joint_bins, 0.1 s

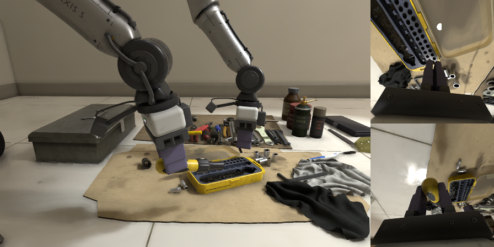R joints -26 14 -27 78 6 -38 -24, 122 -169 134, 13 16 -98, -77 63 0, 27. L joints -12 -11 5 51 3 -38 3, 174 111 73, 2 -19 -98, -23 96 -19, 4. Torso joints 24. Base. Camera 331 -480 322, -48 82 -31, 86 50 -1

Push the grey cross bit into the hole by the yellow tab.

128 128 128 127 128 128 128 0 128 129 127 127 131 128 153 0 129 128 128 128
